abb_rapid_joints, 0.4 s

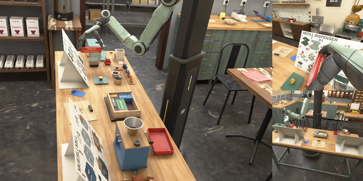R joints -17 17 108 50 -105 -13, 455 310 201, -45 26 -85, 46 89 3, 115, tips 19 -21 143, 27 131 146, 5 131 147, -16 131 143. Torso joints 734. Base. Camera -859 1421 883, 53 -68 -50, -74 -66 11
MoveAbsJ [-16.9,16.8,107.8,49.8,-105.3,-13.2], vmax, fine, tool0;
g_MoveTo 115.2;
Set_thumb [18.9,-21.0,143.4];
Set_index [27.3,131.4,145.8];
Set_middle [5.1,131.2,147.0];
Set_ring [-16.2,130.9,143.2];
Set_torso [734.3];
Set_base [0.0,0.0,0.0];

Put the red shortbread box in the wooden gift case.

MoveAbsJ [-26.8,9.6,114.5,47.0,-104.0,-14.6], vmax, fine, tool0;
Set_thumb [17.8,-4.1,146.4];
Set_index [27.1,118.0,149.4];
Set_middle [5.1,123.5,148.5];
Set_ring [-15.6,125.7,144.5];
